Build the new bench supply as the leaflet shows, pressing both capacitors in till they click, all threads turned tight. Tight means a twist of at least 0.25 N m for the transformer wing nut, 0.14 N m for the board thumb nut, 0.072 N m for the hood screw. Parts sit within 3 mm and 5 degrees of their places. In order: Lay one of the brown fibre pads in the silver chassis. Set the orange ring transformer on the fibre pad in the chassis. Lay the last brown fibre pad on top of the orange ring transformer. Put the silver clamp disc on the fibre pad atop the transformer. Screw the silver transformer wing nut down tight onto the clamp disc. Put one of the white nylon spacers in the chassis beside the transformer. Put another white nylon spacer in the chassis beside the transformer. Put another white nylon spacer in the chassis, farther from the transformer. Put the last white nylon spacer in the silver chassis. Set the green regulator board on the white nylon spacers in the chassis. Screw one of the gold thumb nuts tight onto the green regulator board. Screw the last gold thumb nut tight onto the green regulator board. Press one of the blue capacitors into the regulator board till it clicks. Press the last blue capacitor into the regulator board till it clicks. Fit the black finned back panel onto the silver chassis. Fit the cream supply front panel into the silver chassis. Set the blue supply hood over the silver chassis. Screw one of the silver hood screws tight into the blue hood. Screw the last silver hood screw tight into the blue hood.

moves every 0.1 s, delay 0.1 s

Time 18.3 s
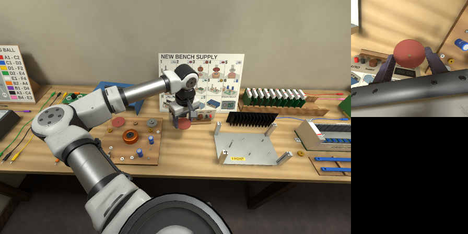C548 R515628354500600500413500451063e435573307 E500548

R555495483
R555494484
R554497484
R554498484
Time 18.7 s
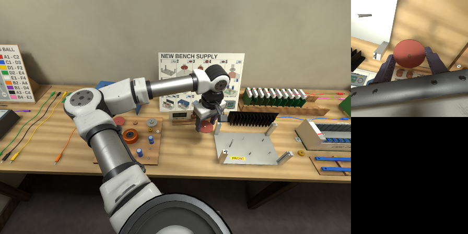C548 R537624347500600501413500451063e448569319 E500548

R554502483500501500500
R552506484
R543513487
R530517491
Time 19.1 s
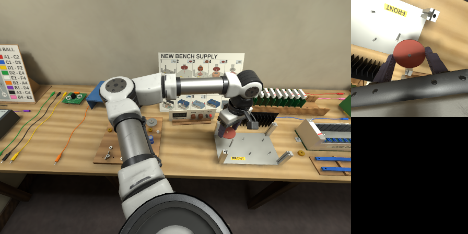C548 R558626341499600501412500452063e466568329 E500548

R515516496
R505511499
hold
R500502500
